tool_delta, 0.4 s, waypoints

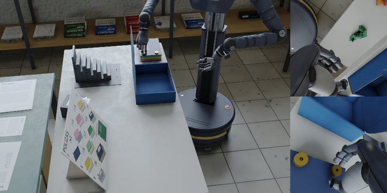R -20 1179 1968, 0 100 1, -15 1 -99, 31, tips 16 24 124, 24 70 125, 6 70 125, -10 41 58, -22 41 53. L 304 1140 1736, -97 21 8, -21 -98 2, 24, tips 15 -28 124, 21 -66 125, 4 -66 125, -12 -67 122, -28 -69 109. Base. Camera 2046, -1 62 78, 100 2 0

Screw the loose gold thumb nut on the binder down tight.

R500501500500499404503t500499500i500501500m500501500r500499506l500499505 L501499500500499500501t500500500i500500500m500500500r500500500l500500500 B500500500
